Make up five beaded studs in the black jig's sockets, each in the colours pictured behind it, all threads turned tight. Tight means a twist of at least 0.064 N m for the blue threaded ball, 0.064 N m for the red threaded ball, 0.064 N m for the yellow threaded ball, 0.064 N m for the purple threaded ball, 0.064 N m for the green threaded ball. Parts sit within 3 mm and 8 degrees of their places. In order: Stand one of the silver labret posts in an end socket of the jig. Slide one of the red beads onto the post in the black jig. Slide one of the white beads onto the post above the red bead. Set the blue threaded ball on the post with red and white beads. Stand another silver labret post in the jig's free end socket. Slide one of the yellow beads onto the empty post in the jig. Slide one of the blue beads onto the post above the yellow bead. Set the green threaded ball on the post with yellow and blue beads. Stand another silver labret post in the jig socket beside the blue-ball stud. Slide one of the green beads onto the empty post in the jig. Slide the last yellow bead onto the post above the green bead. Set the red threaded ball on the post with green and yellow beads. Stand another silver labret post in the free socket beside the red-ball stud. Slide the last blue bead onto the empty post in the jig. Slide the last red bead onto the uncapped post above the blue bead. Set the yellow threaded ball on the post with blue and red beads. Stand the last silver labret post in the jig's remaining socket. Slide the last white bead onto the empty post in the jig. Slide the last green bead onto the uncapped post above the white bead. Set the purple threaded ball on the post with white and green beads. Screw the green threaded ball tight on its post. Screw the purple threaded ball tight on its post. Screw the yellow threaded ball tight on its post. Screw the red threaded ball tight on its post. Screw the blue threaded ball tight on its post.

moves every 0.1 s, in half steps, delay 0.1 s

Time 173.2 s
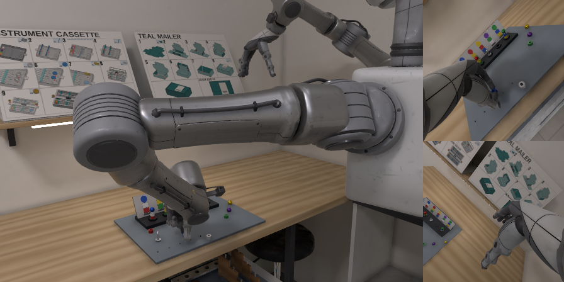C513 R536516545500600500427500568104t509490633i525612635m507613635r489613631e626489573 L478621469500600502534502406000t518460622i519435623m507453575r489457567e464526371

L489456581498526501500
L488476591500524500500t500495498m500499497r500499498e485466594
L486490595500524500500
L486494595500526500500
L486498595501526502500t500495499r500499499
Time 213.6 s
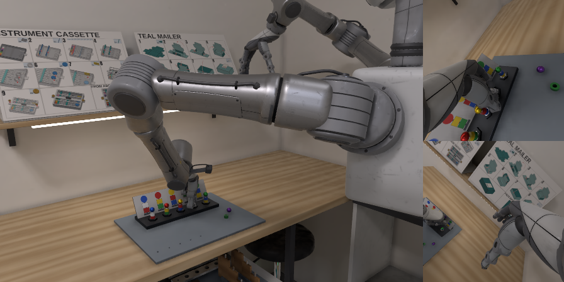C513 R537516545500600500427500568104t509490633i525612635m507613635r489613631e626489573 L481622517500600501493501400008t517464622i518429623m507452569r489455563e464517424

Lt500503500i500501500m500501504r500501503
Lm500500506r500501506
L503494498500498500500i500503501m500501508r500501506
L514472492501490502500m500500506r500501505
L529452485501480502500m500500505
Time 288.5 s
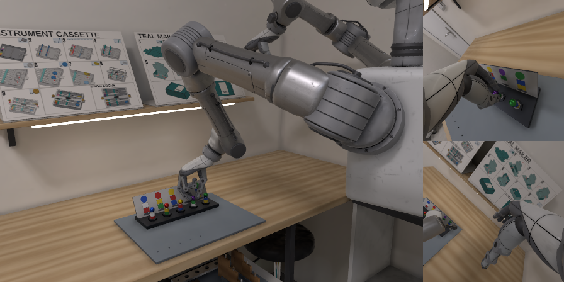C513 R536516545500600500427500568104t509490633i525612635m507613635r489613631e626489573 L482613518500600499599500487007t517460634i525438635m506437635r489456564e487498460

L501500494504614499500t500493498i500503499r500499497e418544376
L501500494502614499500t500493498r500499498e437534385
L499498496502614499500t500493498
L498500497502614499500t499493498r499498499
L498500497502614499500t499493498
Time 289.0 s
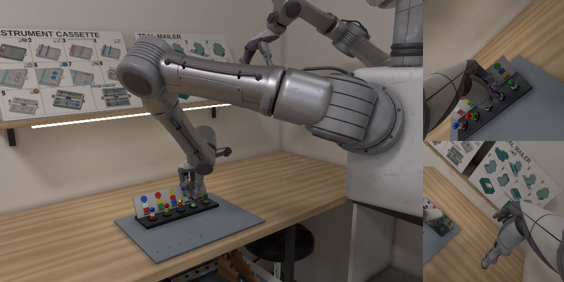C513 R537516545500600500427500568104t509490633i525612635m507613635r489613631e626489573 L482613518499600499539499408006t517460634i526438635m506437635r489454561e468507431

L498498497502614496500t499493498
L498498497500614497500t499493498e505506521
L499498498500614497500t499493498
L499500496499614498500t499492498i499504499m500505498
L499498498500614497500t499492498e511562558
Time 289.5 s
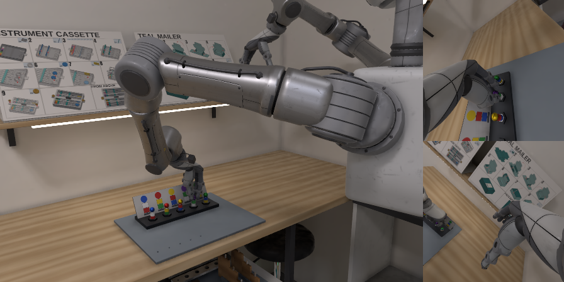C513 R537516545500600500427500568104t509490633i525612635m507613635r489613631e626489573 L482613517499600500441500420006t517460634i526439635m506437635r488453560e467508430

L499498498500614500500t499492497
L498500497498606501500t499492497e527570577
L502498499497566500500t499492497
L500498497497524500500t499492497
L500498497t499492498
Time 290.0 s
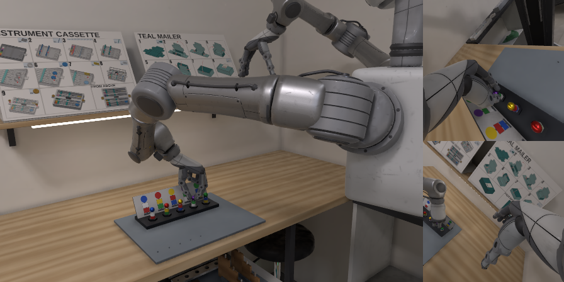C513 R537516546500600500427500568104t509490633i525612635m507613635r489613631e626489573 L481613518500600500401500488006t517461634i526439635m506438635r488453560e471521445

Lt499492498
Lt499494499i499503499m500503499
L502500499500496500500t500498499i500501499m500501499
L502500499500490500500t500500499i500499500m500499500
L502498499500480500500t500501499
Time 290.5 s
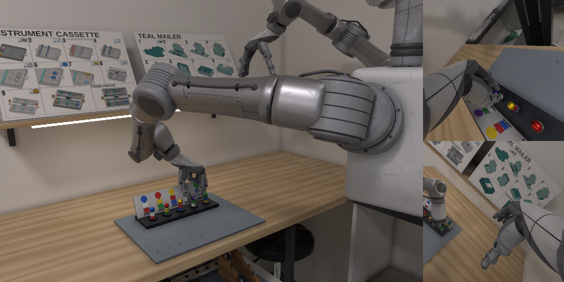C513 R537516545500600500427500568104t509490633i525612635m507613635r489613631e626489573 L481613518500600500401500486007t517461634i526439635m506437635r488453560e472521445

L500498497500464500500i500499500m500499500
L502498496500434500500t500501500i500498500m500499500
L503498498500406500500t500503500i500496500m500497500
L502496496503394500500t499504500i500495500m500495500
L502496496503390500500i500497500m500497500
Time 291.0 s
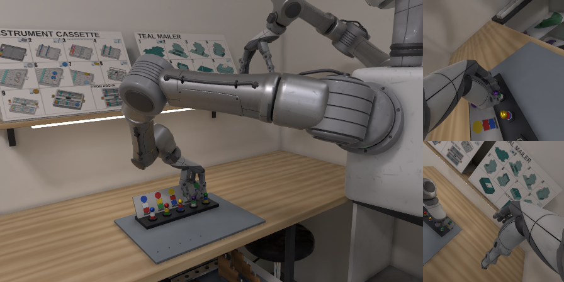C513 R537516545500600500427500568104t509490633i525612635m507613635r489613631e626489573 L481614518500600499424499435013t516464633i526435635m506435635r488453560e467516435

L503496498503390500500t500501500i500497500r500502504
L503498500503390500500t500500501r500501505
L504498502500390500500t500500501r500501506
L504496502501388502500m500499500r501501506e524466544
L500496500502388503500t500501500r501501505e510504532
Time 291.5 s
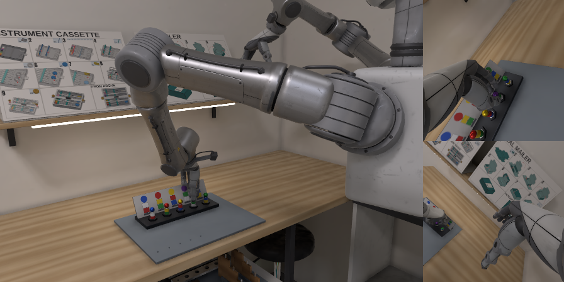C513 R537516545500600500427500568104t509490633i525612635m507613635r489613631e626489573 L482613518501600500514500401018t516466634i526432635m506432635r489454566e468503430

L501500494500390503500r501502504e500546532
L500502493497390502500
L501502494497390502500r500501502
L503500500498390501500e542514588
L506498501498390501500
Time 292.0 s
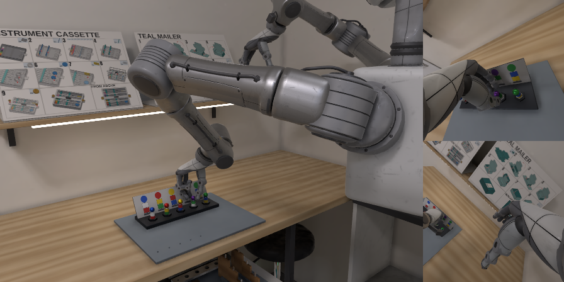C513 R536516545500600500427500568104t509490633i525612635m507613635r489613631e626489573 L481613518501600501592499460020t516467634i526431635m506431635r490457571e471508441

L504496499497390502500
L502498499497390502500e543528572
L502498499498390501500
L504500499498392501500e554512570
L505502497496406501500e603448599
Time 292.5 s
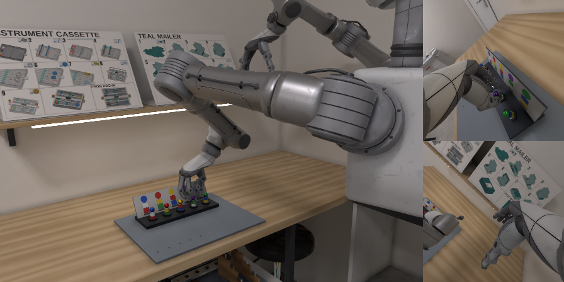C513 R537516545500600500427500568104t509490633i525612635m507613635r489613631e626489573 L481613518500600501583499556020t516467634i526431635m506431635r489457572e481514459

L503496500497422500500e628430606
L499488506501430502500e616460585
L501492504501454502500e569496549
L498494501501480502500e529506521
L498498497500496500500
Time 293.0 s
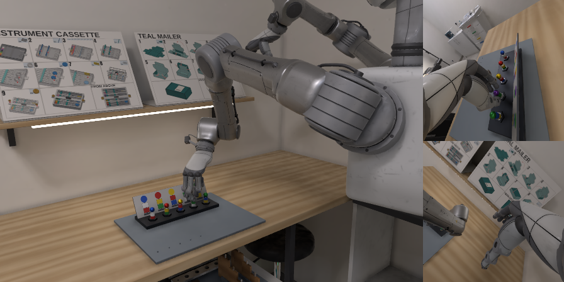C513 R537516546500600500427500568104t509490633i525612635m507613635r489613631e626489573 L482613518500600500537500593020t516467634i526431635m506431635r489457572e505503478

hold
Lt500499500i500501500
L502498499500502500500t501496500i500504500m500504500
L500496497500504500500i500505500e490512500
L498498497499506498500t501496500i500505500m500504500e487512495
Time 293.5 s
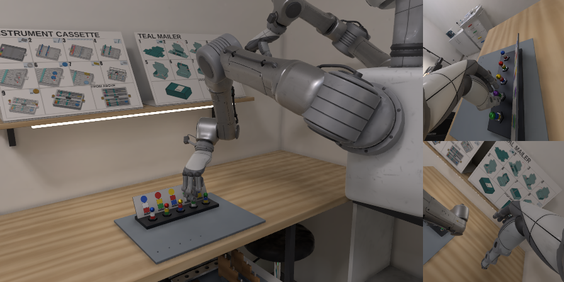C513 R537516546500600500427500568104t509490633i525612635m507613635r489613631e626489573 L482613518500600500537500593016t516465634i526434635m506433635r489457572e506503479

L498500497500506500500t501496500i500505500m500504500e488514496
L500500497500504500500m500504500
L502498496500504500500t500497499i499501499m500501499r500500499
L500498497500506500500t500493498i499502499m500502499r500500497
L500500497500508500500t501492497m500502498
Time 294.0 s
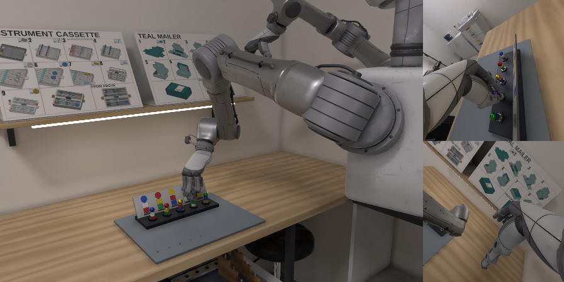C513 R537516545500600500427500568104t509490633i525612635m507613635r489613631e626489573 L481613518500600499542501591009t516462634i526438635m506436635r490457571e504504478

L500498497502540499500t500494498i500503499m500503499r500500497
L499498496502582499500t500495499r500500497
L499498496501606502500t500495499i499504499m500504499r500500497
L501500494500612500500t500493498r500500497e455470453
L504500495500614497500t500492497r500500497e401504418
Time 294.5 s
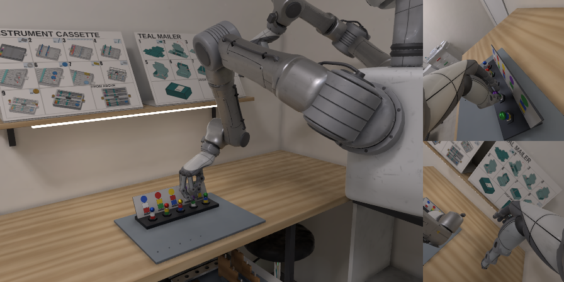C513 R537516545500600500427500568104t509490633i525612635m507613635r489613631e626489573 L481613518500600499586501550007t517461634i526439635m506437635r490457566e505496475

L502502496502614496500t500492497m500504498r500499497e372534390
L501502494503614498500t500493498r500499497e366564372
L501500494504612499500t500493498e387564369
L499500496503612498500t500493498i499504499r500499498e415550379
L499500496503614498500t500493498
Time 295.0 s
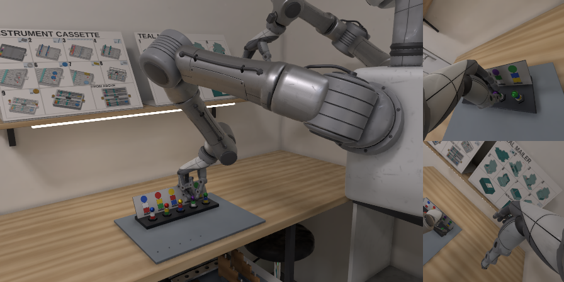C513 R536516545500600500427500568104t509490633i525612635m507613635r489613631e626489573 L482613518500600498582499442006t517460634i525439635m506437634r490455562e473505442

L497500495503612498500t499493498r499499499
L497500495503612498500t499493498r499498499
L498500497503614498500t499493498m500503499
L498500497502614496500t499492498
L496500498500614497500t499492498i500503499
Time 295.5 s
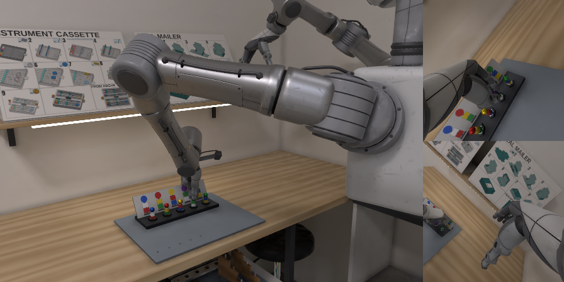C513 R537516545500600500427500568104t509490633i525612635m507613635r489613631e626489573 L482613518499600499502499400006t517460634i525439635m506438634r489453560e466507427

L496500498500614497500t499492498e510516539
L497498500500612497500t499493498
L498500497499610498500t499493498e508564553
L496500498499576498500t499493498
L495502496499530498500t498496498i500501499m500502499r500501501
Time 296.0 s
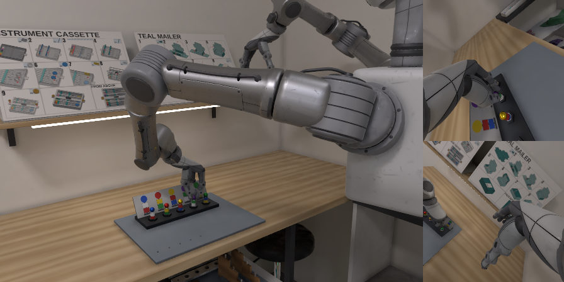C513 R537516545500600500427500568104t509490633i525612635m507613635r489613631e626489573 L481613518500600500417500445005t517460634i526440635m506438634r489453560e468511436

Lt498496498r500501502
L500500497500500500500t498496499
Lt498496499r501501502
L500500500t498496499
Lt498496499
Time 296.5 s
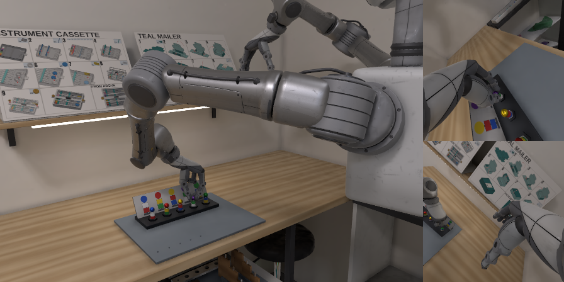C513 R537516545500600500427500568104t509490633i525612635m507613635r489613631e626489573 L481613517500600500413500450005t517460634i526440635m506438634r489454562e469514437

Lt498496499r500500501
Lt498497499m500501500
L502500499500496500500t499499499i500501500
L502500499500490500500t500501500i500499500m500499500r500500499
L500500500500480500500
L502500499500466500500t500501500i500498500
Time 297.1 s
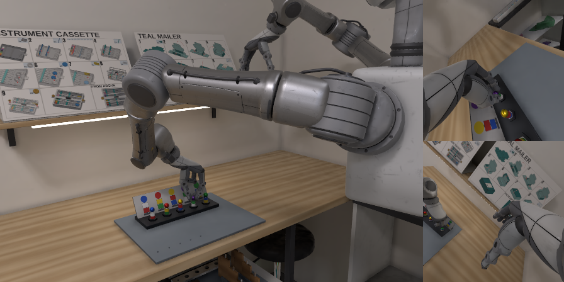C513 R537516545500600500427500568104t509490633i525612635m507613635r489613631e626489573 L481613517501600499415500447006t517461634i526440635m506438634r489455563e468514437

L502500499501438502500t500501500i500498500m500498500
L502498499501408502500t500503500i500497500m500497500
L503498498500394500500t500503500i500496500m500496500
L503498498500390500500
L503496500501390502500t500502500i500497500r500501504
